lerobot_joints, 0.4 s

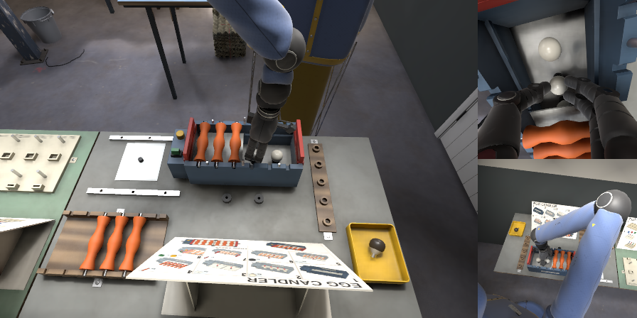R joints 121 5 -133 127 -48 7 -161, 540 -11 894, 1 -12 -99, 100 3 0, 23, tips 0 -23 177, 15 22 178, -15 22 178. Torso joints 692. Base. Camera 1013 112 1570, -52 -20 -83, -34 94 -2
{"j1.pos": 121.1, "j2.pos": 5.0, "j3.pos": -132.8, "j4.pos": 126.7, "j5.pos": -48.2, "j6.pos": 6.7, "j7.pos": -160.8, "grip.pos": 15, "thumb_x.pos": 0.0, "thumb_y.pos": -23.4, "thumb_z.pos": 176.7, "index_x.pos": 15.2, "index_y.pos": 21.5, "index_z.pos": 178.1, "middle_x.pos": -15.2, "middle_y.pos": 22.4, "middle_z.pos": 177.8, "t1.pos": 691.9, "forward.pos": 0.0, "left.pos": 0.0, "turn_left.pos": 0.0}

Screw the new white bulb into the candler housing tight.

{"j1.pos": 119.7, "j2.pos": 4.0, "j3.pos": -130.9, "j4.pos": 126.4, "j5.pos": -52.5, "j6.pos": 6.2, "j7.pos": -147.9, "grip.pos": 3, "thumb_x.pos": 0.0, "thumb_y.pos": -18.1, "thumb_z.pos": 174.7, "index_x.pos": 15.2, "index_y.pos": 17.2, "index_z.pos": 177.1, "middle_x.pos": -15.2, "middle_y.pos": 19.0, "middle_z.pos": 176.7, "t1.pos": 692.2, "forward.pos": 0.0, "left.pos": 0.0, "turn_left.pos": 0.0}
